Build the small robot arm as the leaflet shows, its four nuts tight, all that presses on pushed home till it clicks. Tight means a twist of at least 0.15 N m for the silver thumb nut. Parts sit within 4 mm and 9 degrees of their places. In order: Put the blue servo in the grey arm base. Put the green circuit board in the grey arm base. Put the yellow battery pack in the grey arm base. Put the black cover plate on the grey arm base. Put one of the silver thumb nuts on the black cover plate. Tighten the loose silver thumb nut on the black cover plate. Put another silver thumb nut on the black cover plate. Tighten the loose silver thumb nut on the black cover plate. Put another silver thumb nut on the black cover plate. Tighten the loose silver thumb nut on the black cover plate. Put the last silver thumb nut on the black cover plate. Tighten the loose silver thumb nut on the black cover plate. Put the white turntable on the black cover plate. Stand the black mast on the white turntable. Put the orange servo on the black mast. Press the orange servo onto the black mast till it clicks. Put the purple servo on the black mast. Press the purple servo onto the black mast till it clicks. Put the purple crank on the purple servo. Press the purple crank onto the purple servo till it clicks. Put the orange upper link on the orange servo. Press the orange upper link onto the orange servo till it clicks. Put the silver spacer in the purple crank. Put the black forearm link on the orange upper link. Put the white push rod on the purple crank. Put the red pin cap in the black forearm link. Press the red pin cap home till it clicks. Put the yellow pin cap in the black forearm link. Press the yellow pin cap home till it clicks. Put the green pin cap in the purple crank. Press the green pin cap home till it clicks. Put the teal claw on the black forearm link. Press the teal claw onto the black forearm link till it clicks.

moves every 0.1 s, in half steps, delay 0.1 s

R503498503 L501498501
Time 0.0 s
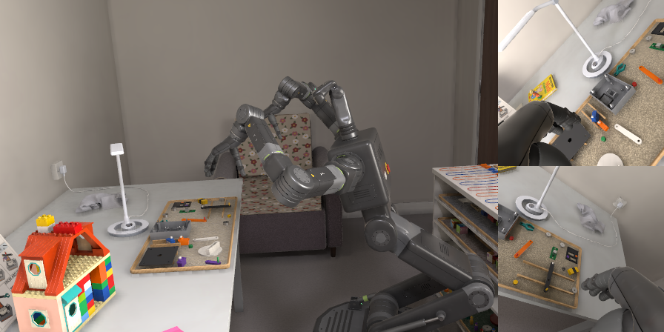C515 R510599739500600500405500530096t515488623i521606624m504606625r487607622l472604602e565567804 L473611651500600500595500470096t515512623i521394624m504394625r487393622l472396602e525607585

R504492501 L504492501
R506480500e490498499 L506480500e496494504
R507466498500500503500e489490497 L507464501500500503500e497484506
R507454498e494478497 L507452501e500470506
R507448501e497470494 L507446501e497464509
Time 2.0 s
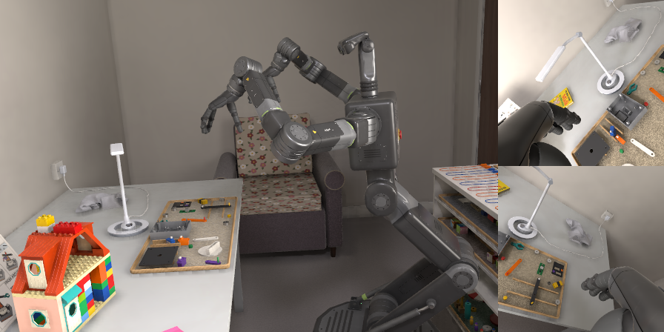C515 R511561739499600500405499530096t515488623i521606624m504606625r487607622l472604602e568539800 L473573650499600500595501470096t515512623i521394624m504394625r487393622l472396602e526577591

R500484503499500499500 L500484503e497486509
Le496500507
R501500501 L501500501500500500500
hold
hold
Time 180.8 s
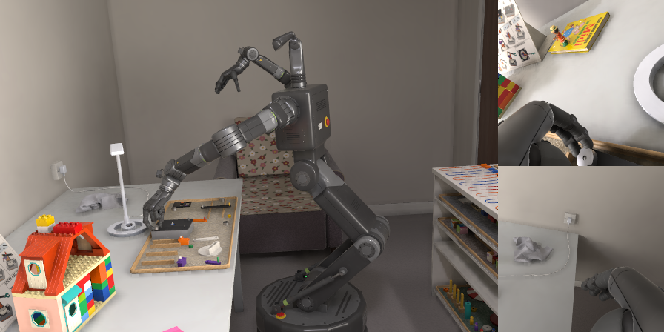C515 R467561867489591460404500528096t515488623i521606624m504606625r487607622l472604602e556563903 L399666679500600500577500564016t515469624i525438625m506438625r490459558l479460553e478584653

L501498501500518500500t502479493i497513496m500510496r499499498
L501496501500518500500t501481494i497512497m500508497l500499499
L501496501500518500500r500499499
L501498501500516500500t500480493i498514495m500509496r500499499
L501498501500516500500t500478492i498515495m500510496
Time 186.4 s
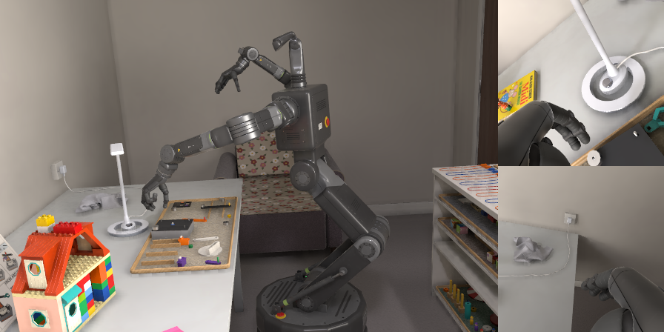C515 R467561867489591460404500528096t515488623i521606624m504606625r487607622l472604602e556563903 L405647683511599506599489489032t515477624i524429625m507429625r490460566l478461559e491572645

L566468532514536502500
L571476532513536507500
L579486531510536510500
L583496529509536511500e561482489
L584506528507536513500
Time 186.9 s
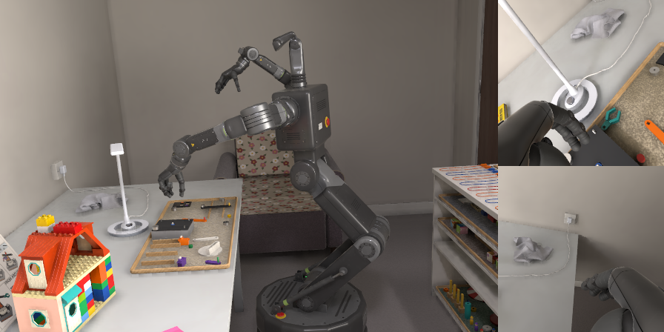C515 R467560867489591460404500528096t515488623i521606624m504606625r487607622l472604602e556563903 L422639691511599512590496457032t515477624i524429625m507430625r490460566l478461559e504565641

L581512528506536514500
L583520526503536514500
L580526524502536513500
L577532521497536511500
L573536522496536510500
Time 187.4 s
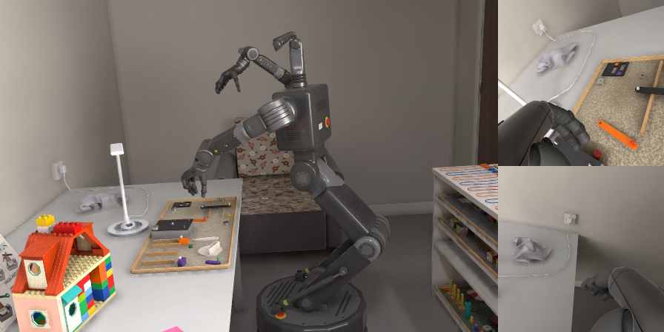C515 R468560867489591460404500528096t515488623i521606624m504606625r487607622l472604602e556563903 L443643697503599514572508431032t515477624i524430625m507430625r490460566l478461559e518563639

L567542520495538509500
L561544517493538507500
L550546514492536506500
L543550513490536504500
L531550511489536500500
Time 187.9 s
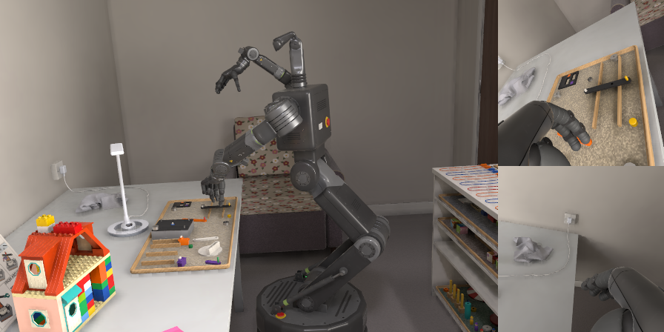C515 R468560867488591460404500528096t515488623i521606624m504606625r487607622l472604602e556563903 L460654701498600509546508412032t515477624i524430625m507430625r490460566l478461559e523566639

L520548508487534499500
L511544505490526499500
L506538503494514497500
L501524501499506499500
hold
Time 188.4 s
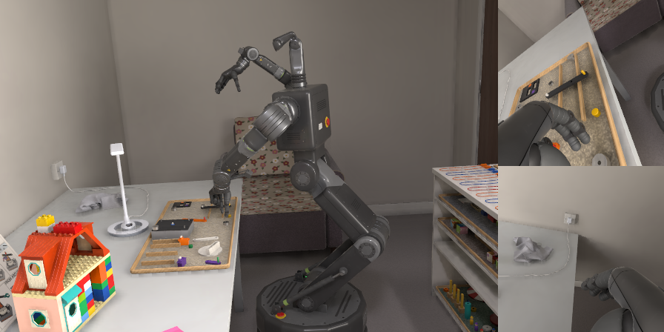C515 R468560867489591460404500528096t515488623i521606624m504606625r487607622l472604602e556563903 L465666702500600501523501403032t515477624i524429625m507430625r490460566l478461559e513569639

hold
hold
L499498501
hold
L496500502
hold
